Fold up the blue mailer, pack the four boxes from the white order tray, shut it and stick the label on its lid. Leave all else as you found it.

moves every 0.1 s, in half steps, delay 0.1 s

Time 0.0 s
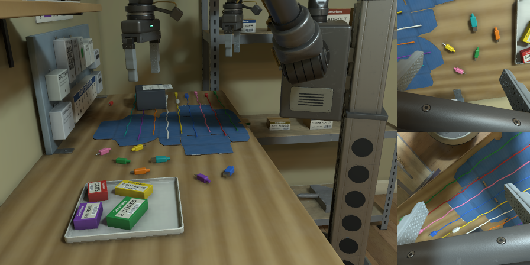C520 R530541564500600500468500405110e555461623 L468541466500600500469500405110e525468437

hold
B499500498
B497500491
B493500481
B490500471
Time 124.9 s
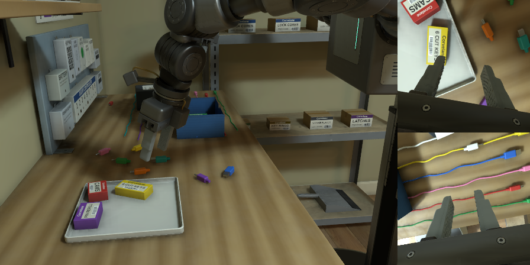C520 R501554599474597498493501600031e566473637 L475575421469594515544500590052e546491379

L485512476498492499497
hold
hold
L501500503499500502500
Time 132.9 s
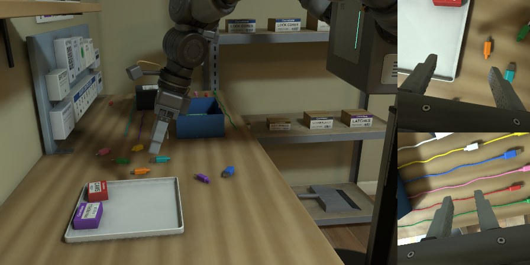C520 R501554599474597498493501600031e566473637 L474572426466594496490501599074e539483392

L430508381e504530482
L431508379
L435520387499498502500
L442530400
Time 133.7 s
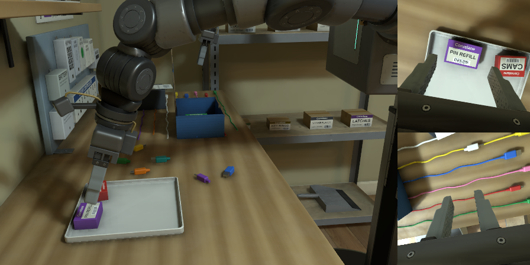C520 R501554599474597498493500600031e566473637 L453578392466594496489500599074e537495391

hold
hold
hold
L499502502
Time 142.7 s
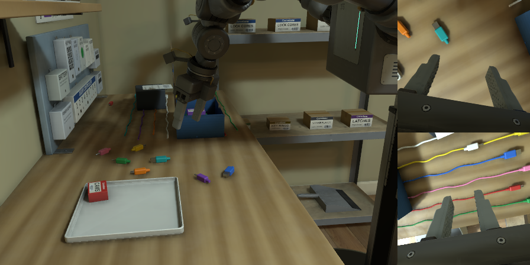C520 R501554599474597498493501600031e566473637 L490570459472594518555500584067e537485395

L407510392499436502500
L405508391499436502500
L406506389500438500500
L409508393498440499500
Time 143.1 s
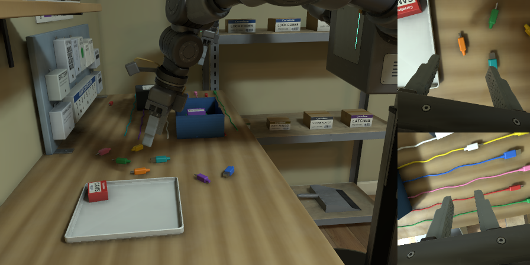C520 R501554599474597498493501600031e566473637 L469572435466594503508500600067e536489395

L415518401497446501500
L426528411497452501500
L452524444499470502500
hold
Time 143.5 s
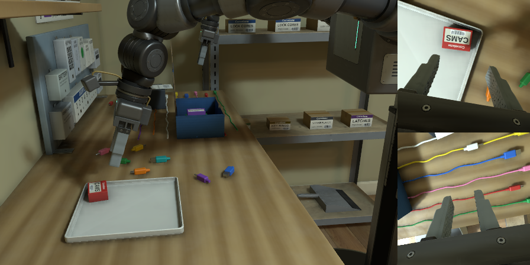C520 R501554599474597498493501600031e566473637 L453576416468594491473500596067e531495402

L496500501
hold
hold
hold
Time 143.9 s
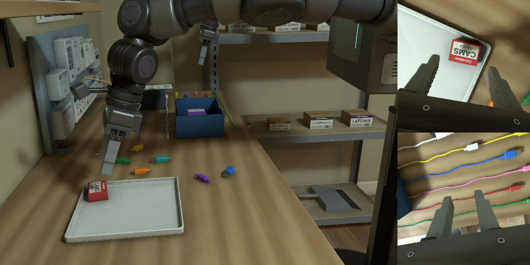C520 R501554599474597498493501600031e566473637 L452577415467594490471500596067e530495403

hold
L499502502
L499500502
hold
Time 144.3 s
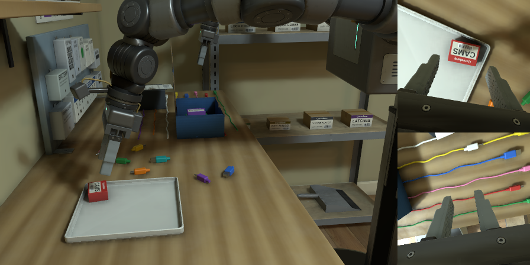C520 R501554599474597498493501600031e566473637 L452577415467594490471500596067e530495403

hold
hold
L491524497500500500496
L483548494
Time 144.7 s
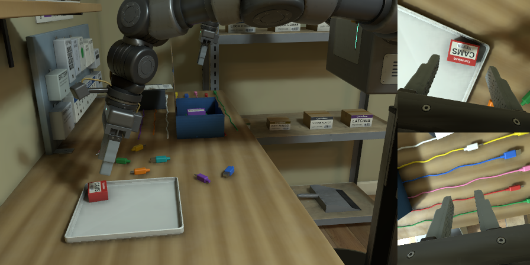C520 R501554599474597498493501600031e566473637 L451578415467594490471500596065e530496404

L481556493500500500496
L483542494
L487532495
L492530497
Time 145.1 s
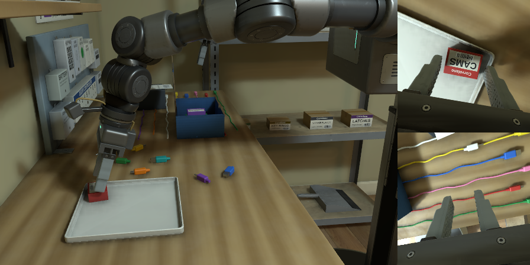C520 R501554599474597498493501600031e566473637 L448587414467594490471500596061e528503408

L494518500
hold
L498502499
L501504498498500499496
hold
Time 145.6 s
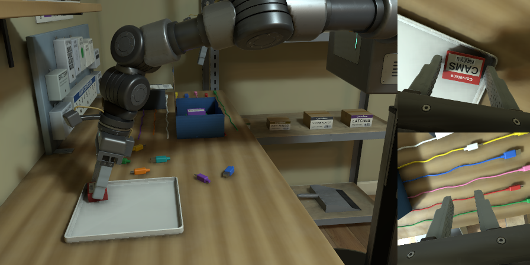C520 R501554599474597498493501600031e566473637 L447590414467594490471500596061e527505409

hold
L501502498500500500496
hold
L501502498500500500496
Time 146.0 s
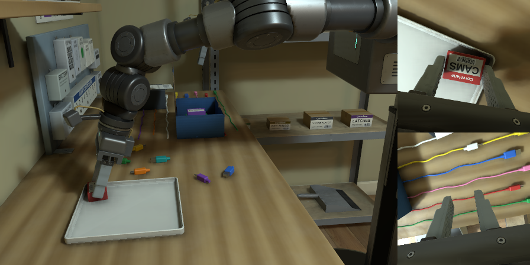C520 R501554599474597498493501600031e566473637 L447590414467594490471500596053e527505408

hold
L501504498498500499496
hold
hold
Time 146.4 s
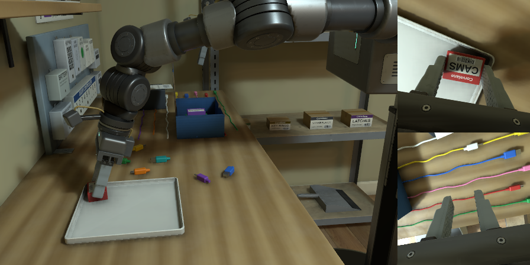C520 R501554599474597498493501600031e566473637 L447589414467594490471500596051e527505408

L503468499498500499506
L509434503
L531412531500502500500e518428473
L563426561e523434466
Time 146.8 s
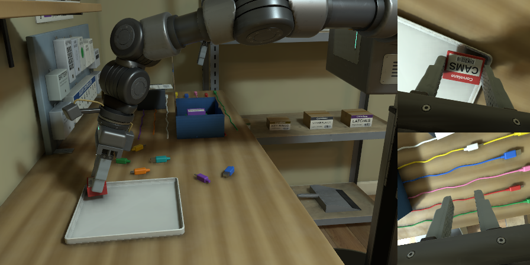C520 R501554599474597498493501600031e566473637 L448582414467594489471501596051e529497406

L584450586500504500500e522448468
L592474599501506498500e516466480
L596488605501508498500e508472495
L597490608501508498500e501476509
